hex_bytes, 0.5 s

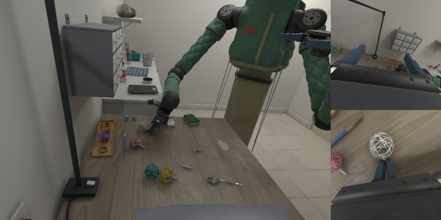R -23 537 826, -40 91 9, 22 0 98, 8. L 380 17 562, -99 7 -9, -10 -5 99, 110. Camera 557, 4 44 90, 100 -10 0

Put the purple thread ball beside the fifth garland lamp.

80E80A74B8248137D4C887FD7FE8067FF800800000
